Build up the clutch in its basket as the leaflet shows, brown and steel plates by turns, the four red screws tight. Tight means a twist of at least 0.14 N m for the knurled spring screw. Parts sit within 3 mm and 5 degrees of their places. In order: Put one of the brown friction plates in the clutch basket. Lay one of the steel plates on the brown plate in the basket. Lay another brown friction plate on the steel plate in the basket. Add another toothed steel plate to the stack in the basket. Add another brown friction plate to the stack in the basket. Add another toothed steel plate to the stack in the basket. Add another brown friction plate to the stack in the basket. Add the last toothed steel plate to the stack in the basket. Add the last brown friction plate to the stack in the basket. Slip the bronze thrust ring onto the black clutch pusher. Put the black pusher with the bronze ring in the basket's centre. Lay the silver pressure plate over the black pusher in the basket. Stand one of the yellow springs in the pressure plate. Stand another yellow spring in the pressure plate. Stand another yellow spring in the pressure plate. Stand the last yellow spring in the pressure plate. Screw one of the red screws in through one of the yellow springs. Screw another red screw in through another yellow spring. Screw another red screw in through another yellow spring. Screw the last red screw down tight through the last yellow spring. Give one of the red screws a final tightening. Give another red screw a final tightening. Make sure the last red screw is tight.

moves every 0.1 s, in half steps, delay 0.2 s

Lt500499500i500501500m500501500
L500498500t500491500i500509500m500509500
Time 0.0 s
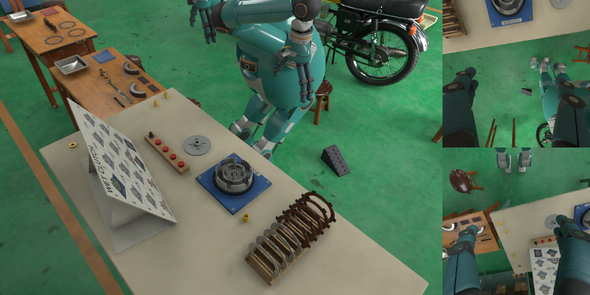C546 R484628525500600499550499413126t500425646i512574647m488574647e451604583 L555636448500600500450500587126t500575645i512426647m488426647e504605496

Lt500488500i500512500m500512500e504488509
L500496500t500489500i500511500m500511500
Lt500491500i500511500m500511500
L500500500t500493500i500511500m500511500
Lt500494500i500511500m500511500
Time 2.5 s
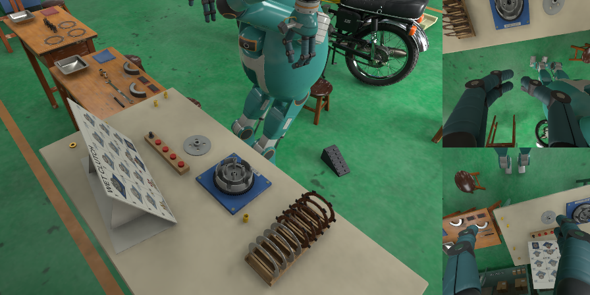C546 R484609525500600499550499413126t500425646i512574647m488574647e457586586 L555616448500600500450500587007t500514643i512489645m488489645e509593496

B500505500
Li500494502m500494502 B500508500
B500510500
B500512500
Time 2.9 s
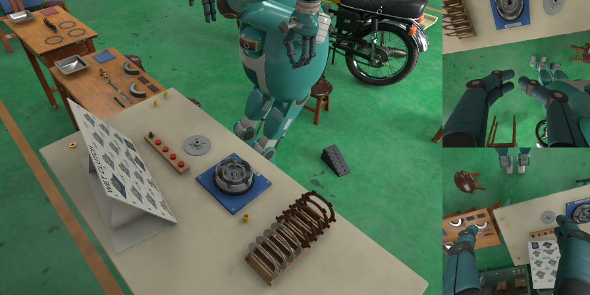C546 R484609524500600499550499413126t500425646i512574647m488574647e458586585 L556616447500600500450500587009t500514645i512487646m488487646e510593495

L499500498 B500514500
B500516500
B500518500
L502500499 B500519501
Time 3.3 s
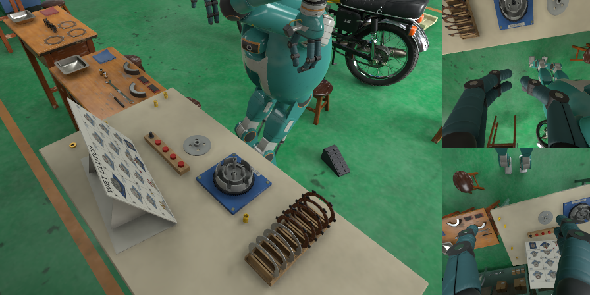C546 R487609520500600499550499413126t500425646i512574647m488574647e461586580 L558616443500600500450500587014t500516646i512485647m488485647e512593491

B500521501
B501524500
B501526500
R500500497 B500527500
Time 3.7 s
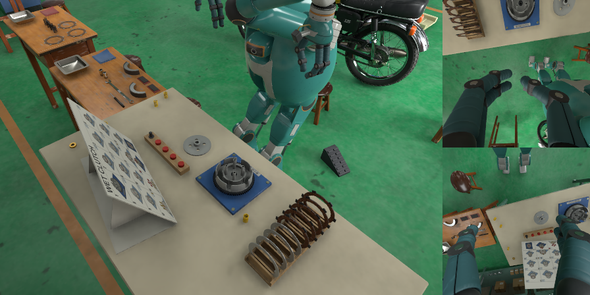C546 R491609512500600499550499413126t500425646i512574647m488574647e465586573 L563616436500600500450500587014t500516646i512485647m488485647e516593483

B500528500
B500530500
B500532501
B500533501
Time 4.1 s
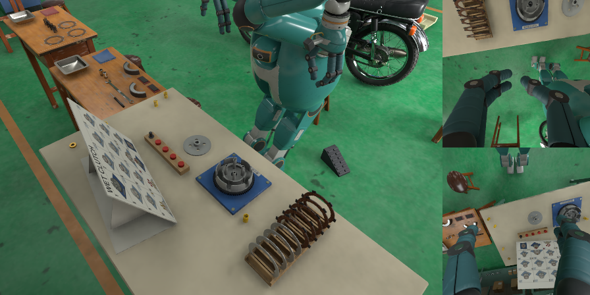C546 R497609502500600499550499413126t500425646i512574647m488574647e470586563 L568616426500600500450500587014t500516646i512485647m488485647e522593473

B501534500
B501536500
B500537500
B500537501
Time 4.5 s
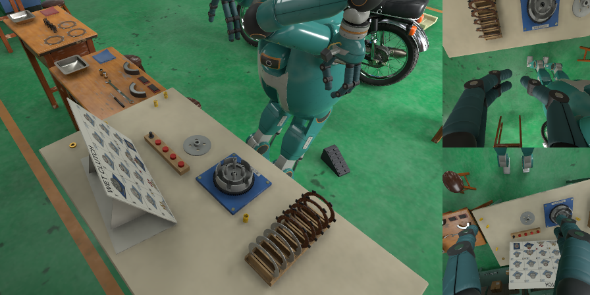C546 R504609490500600499550499413126t500425646i512574647m488574647e477586551 L576616413500600500450500587014t500516646i512485647m488485647e529593461

B500538501
B500539500
B501540500
B501541500
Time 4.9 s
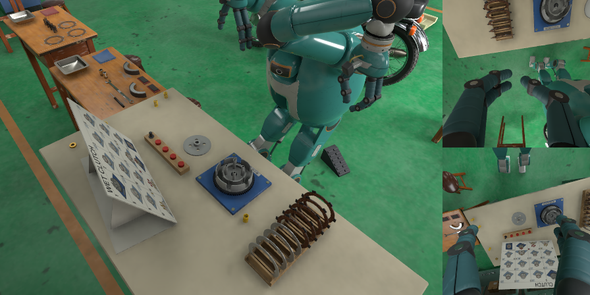C546 R512609476500600499550499413126t500425646i512574647m488574647e485586537 L584616400500600500450500586014t500516646i512485647m488485647e537593447

B500541501
B500541501
B500541500
B501541500
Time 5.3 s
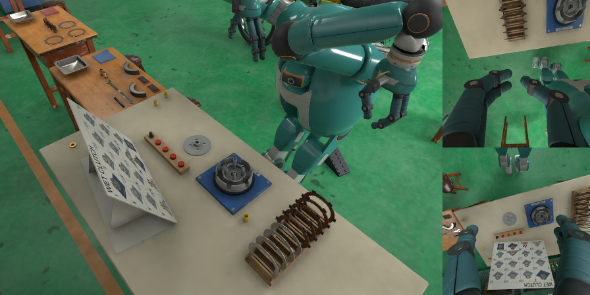C546 R520609461500600499550499413126t500425646i512574647m488574647e494586521 L592616384500600500450500586014t500516646i512485647m488485647e546593432

B501541500
B500541501
B500540501
B500540501
